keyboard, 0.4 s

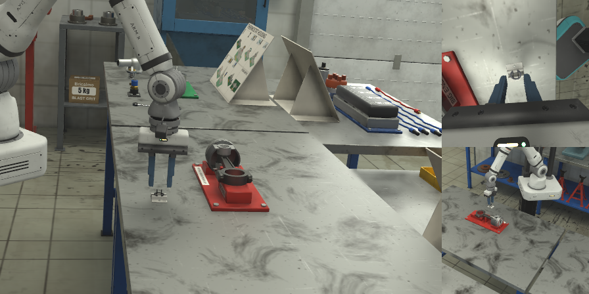R -92 538 1485, 0 100 0, -100 0 -9, 30. Base. Camera 584, 3 29 96, 100 -9 0

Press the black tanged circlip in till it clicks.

> a1 f12
